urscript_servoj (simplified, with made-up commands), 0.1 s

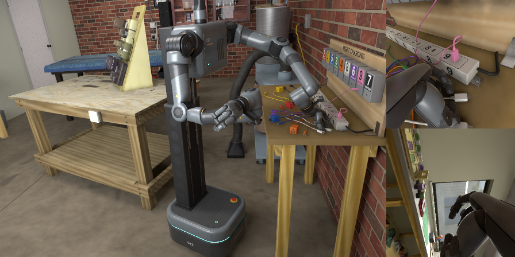R joints 2 13 0 99 -73 -105 33, 384 -488 1055, -59 -65 -49, 45 -76 47, 16, tips 17 24 107, 26 69 109, 6 44 75, -13 40 67. L joints 71 27 -91 61 -135 75 -22, 649 112 862, 44 -14 -89, -12 -99 9, 6, tips 19 -30 108, 25 -61 109, 6 -43 75, -13 -40 67. Torso joints 756. Base. Camera 843 -1241 1438, -54 75 -39, 83 56 -8
right: servoj([0.0378, 0.2247, -0.0016, 1.7242, -1.2816, -1.8347, 0.5727])
right: rq_move(212)
right: set_thumb([0.017, 0.024, 0.107])
right: set_index([0.026, 0.069, 0.109])
right: set_middle([0.006, 0.044, 0.075])
right: set_ring([-0.013, 0.040, 0.067])
left: servoj([1.2334, 0.4645, -1.5896, 1.0588, -2.3490, 1.3117, -0.3886])
left: rq_move(239)
left: set_thumb([0.019, -0.030, 0.108])
left: set_index([0.025, -0.061, 0.109])
left: set_middle([0.006, -0.043, 0.075])
left: set_ring([-0.013, -0.040, 0.067])
set_torso([0.756])
set_base([0.000, 0.000, 0.0000])

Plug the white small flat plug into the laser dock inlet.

right: servoj([0.0405, 0.2248, -0.0018, 1.7213, -1.2818, -1.8351, 0.5720])
right: rq_move(213)
left: servoj([1.2308, 0.4553, -1.5938, 1.0459, -2.3526, 1.3130, -0.3910])
left: rq_move(249)
left: set_thumb([0.017, -0.031, 0.107])
left: set_index([0.025, -0.056, 0.109])
set_base([0.000, 0.000, 0.0001])
